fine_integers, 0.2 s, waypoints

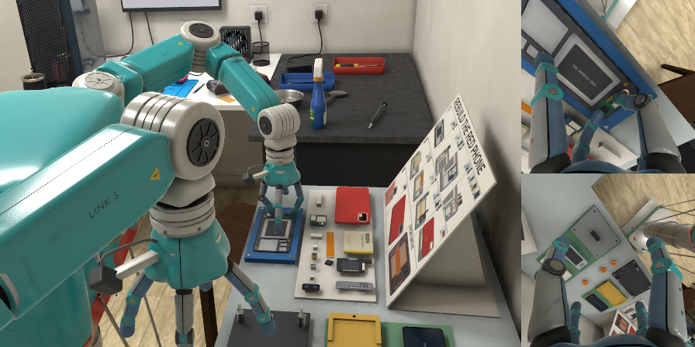R 314 -330 286, 0 0 -100, 0 100 0, 126, tips 0 -73 123, 72 0 123, 0 72 123, -72 0 123. L 399 336 27, 0 -5 -100, -99 11 -1, 23, tips 0 18 124, 89 0 115, 0 -19 123, -89 0 115. Base. Camera 410 -782 687, -4 89 -45, 100 2 -5
31365,-32994,28559,-20,31410,11,12610,0,-7256,12322,7239,0,12327,0,7238,12328,-7239,0,12327,39898,33637,2659,20710,-23177,614,2324,0,1779,12353,8869,0,11493,0,-1886,12328,-8869,0,11492,0,0,0

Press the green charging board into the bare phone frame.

31535,-32902,28543,-18,31425,-3,12610,0,-7253,12323,7235,0,12329,0,7235,12329,-7235,0,12329,39780,33645,1609,20658,-23109,584,799,0,1088,12111,8853,0,11528,0,-1028,12038,-8854,0,11527,1,0,-1
